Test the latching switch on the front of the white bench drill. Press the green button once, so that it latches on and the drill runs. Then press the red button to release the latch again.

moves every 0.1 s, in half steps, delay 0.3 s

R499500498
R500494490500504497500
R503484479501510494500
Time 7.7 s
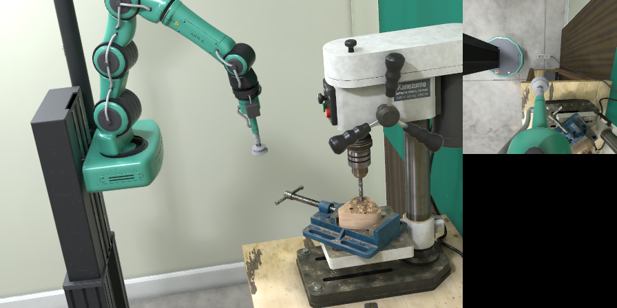C524 R495710718509599513598489518040e423600726

R508470460502518490500
R510458440503524485500
R513446425502528483500
R517440416502530483500
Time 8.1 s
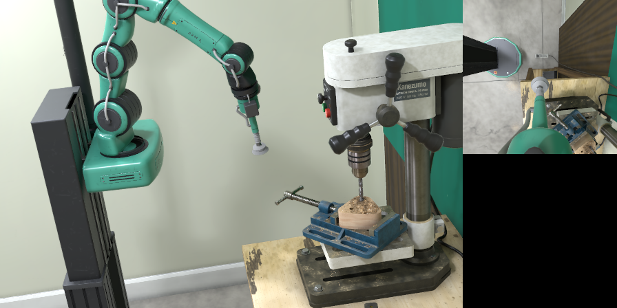C524 R495708716512598513598486513040e422600725

R518436412502532483500
R519436409503532482500
R520436411503530482500
R521438413502530483500
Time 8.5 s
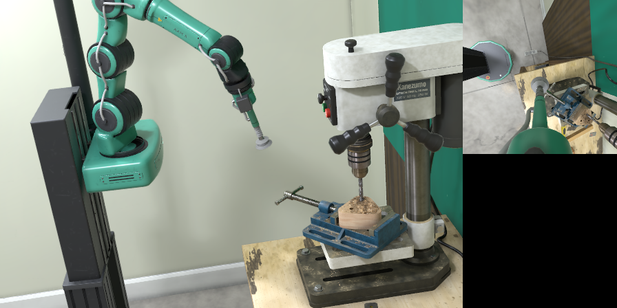C524 R498697701526596511596474493040e416599725

R523436411502530483500
R523436411502530483500
R524436413502530483500
R527438413502530483500
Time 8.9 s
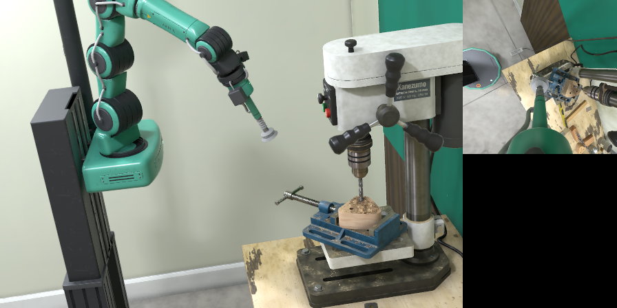C524 R502683682540591506588463472040e413598723

R529440419502532483500
R528448427502532483500
R530456442502530483500
R528466456502526483500
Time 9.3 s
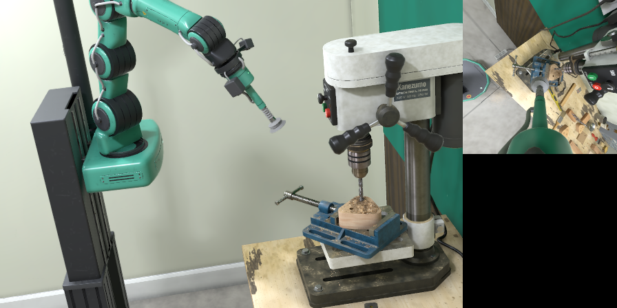C524 R508670664551586498575454453040e415599719

R523476471501522486500
R517486483500516490500
R513494494499510496500
R507498499500504497500
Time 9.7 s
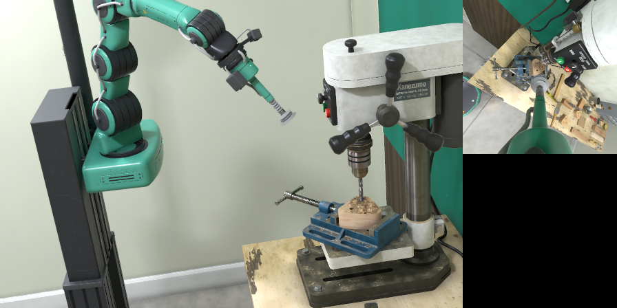C524 R514662653559580488559447438040e417600716

R503500500
hold
hold
R502498499
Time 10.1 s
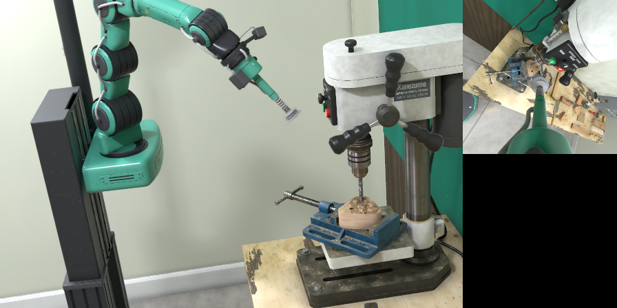C524 R516660652561578485553446435040e417600716

R511500501
R523502502
R535502502
R543502501
R542502504
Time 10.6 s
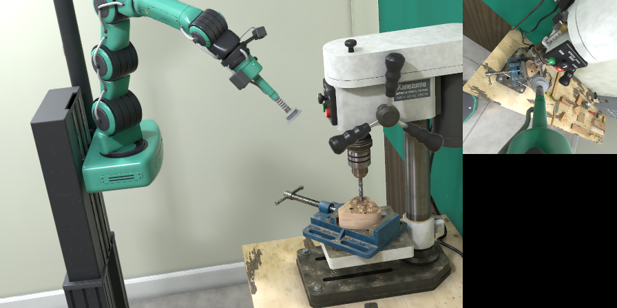C524 R517661652561578485553446435040e418600716

R539502504
R538504502
R536508499
R536510499499500498500
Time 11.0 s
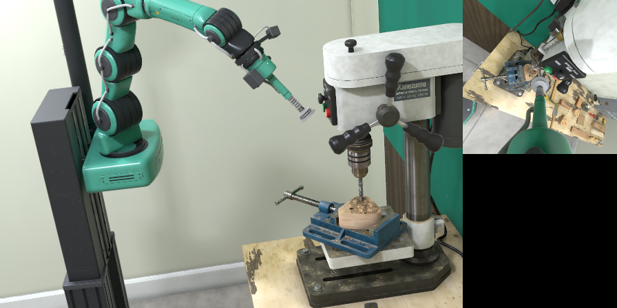C524 R525661652561578485553446435040e423602713

R537508501
R533510502
R531508503
hold
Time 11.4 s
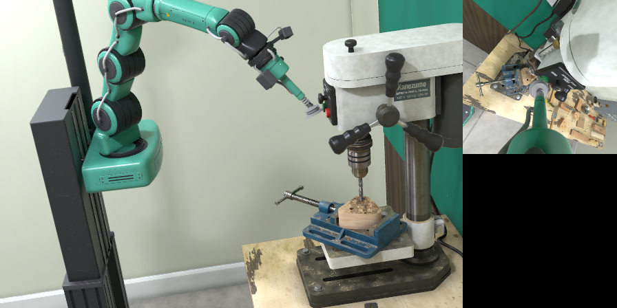C524 R532663652561578484553446435040e428604711

hold
R529508504
hold
hold
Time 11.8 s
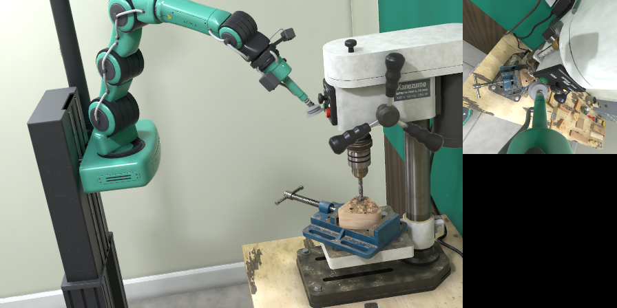C524 R533663652562577484552445435040e430605710

R525508502
R521504503
R511500504
R498496504
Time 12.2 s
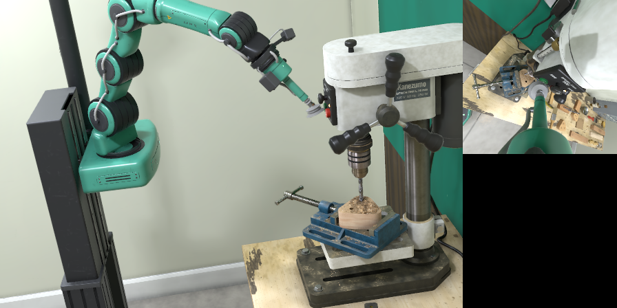C524 R533663652562577484552445435040e430605710

R485488504
R474486503
R466488500
R467494491
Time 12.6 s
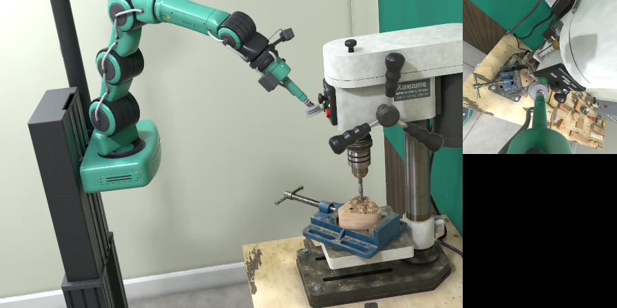C524 R532663652562577485552445435040e428604711

R476498481
R486500480
R495500488
hold
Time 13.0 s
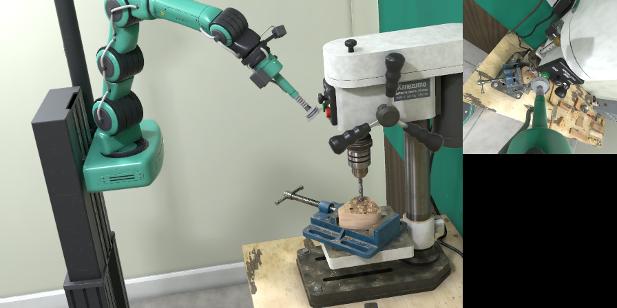C524 R527661652562577484552445435040e424602713

hold
hold
hold
hold
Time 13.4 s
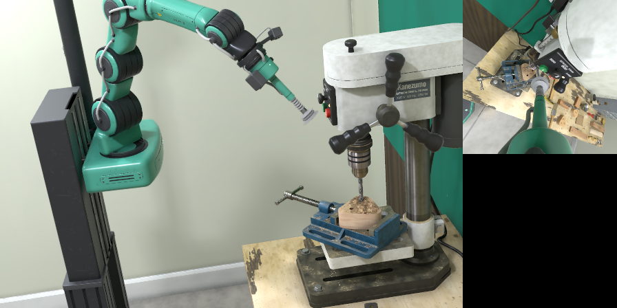C524 R525661649561578484553445435040e424602712

hold
R504500486
R507500474
R513500471
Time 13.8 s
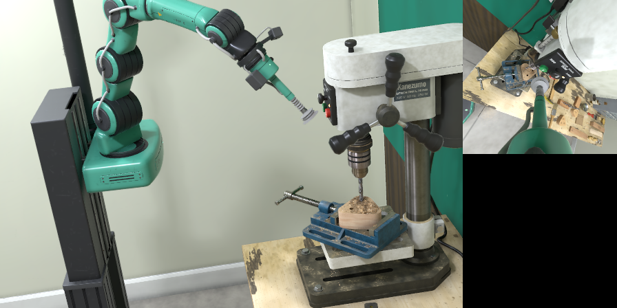C524 R525661649561578484553445435040e424602712

R522500479
R531506490
R534510498
R537510501
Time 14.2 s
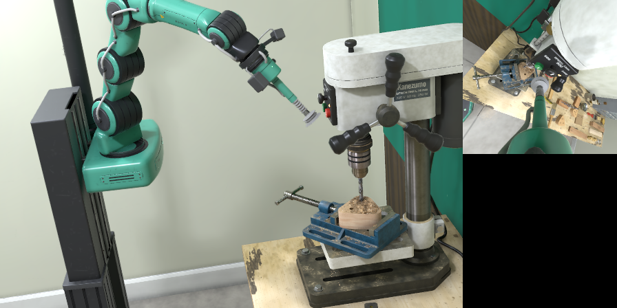C524 R527661645561578484553445435040e426604709

R537508501
R533510502
R531508503
hold
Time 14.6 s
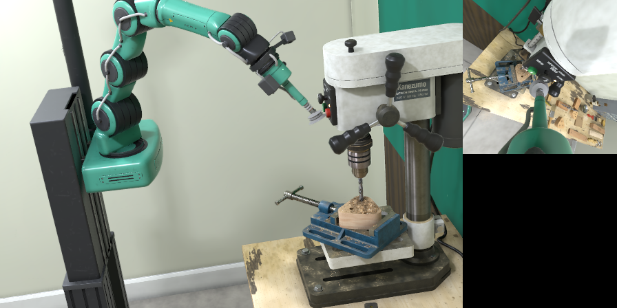C524 R532663644561578485553446435040e431607706

hold
R529508504
hold
hold
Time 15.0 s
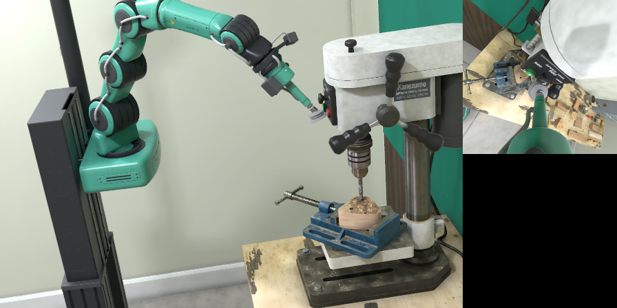C524 R534663643562577484552445435040e433608705

R525508502
R518506503
R508502504
R494494505
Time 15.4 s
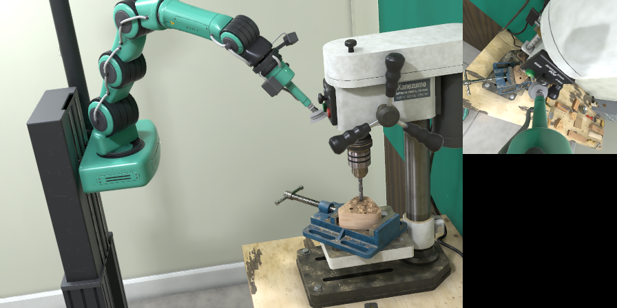C524 R534663643562577484552445435040e433608705

R475488505
R454482504499502506500
R429486502498504507500
R412486500496506508500
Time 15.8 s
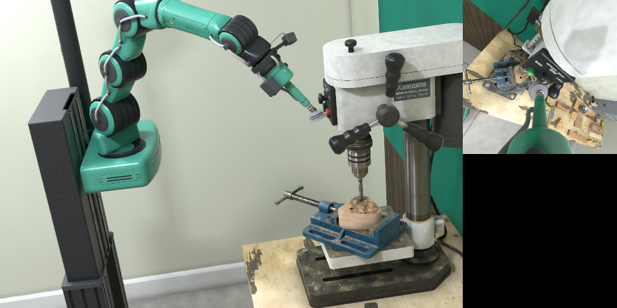C524 R533663643562577485552445435040e431607706

R406486505495506512500
R418486508495506512500
R441490507496504511500
R468496505498504507500
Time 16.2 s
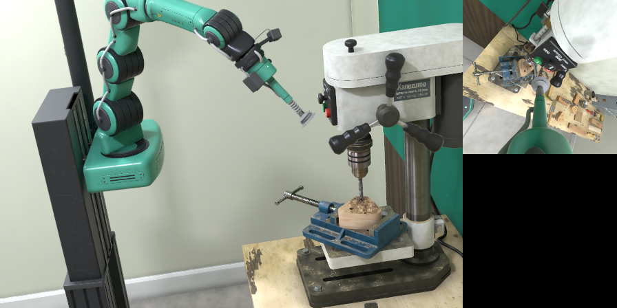C524 R521660644559579482552445435040e423602711

R488500502
R500500500500500503500
hold
hold
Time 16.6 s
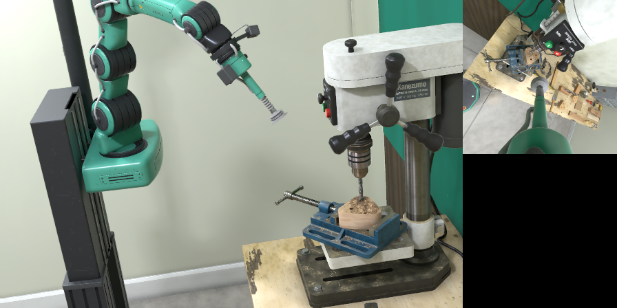C524 R508658645553582477554447434040e416599717

hold
hold
hold
hold
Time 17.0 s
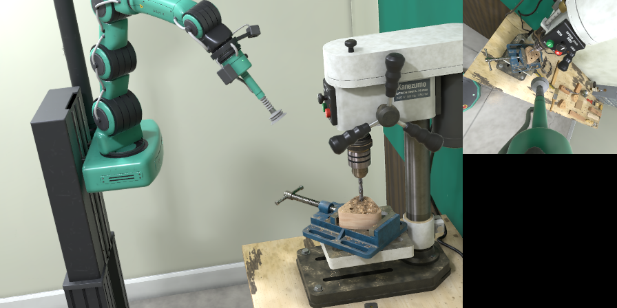C524 R508658645552582477554447435040e416599717

hold
hold
hold
hold
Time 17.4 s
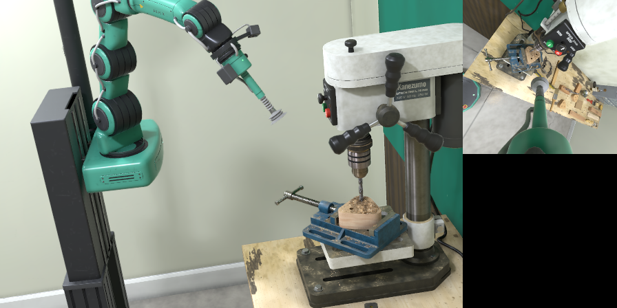C524 R508658645552582477554447435040e416599717

hold
hold
hold
hold
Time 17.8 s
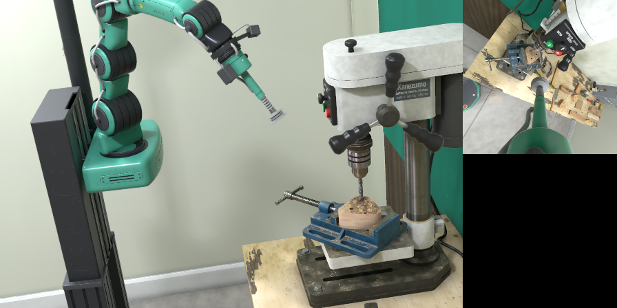C524 R508658645552582477554447435040e416599717

done
